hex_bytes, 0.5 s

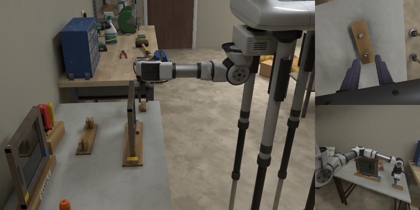R -91 785 1616, 0 100 0, 100 0 4, 30. Base. Camera 852, -1 45 89, 100 1 0

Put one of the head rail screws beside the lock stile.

82B7E193080A7E47E4BB1800800800
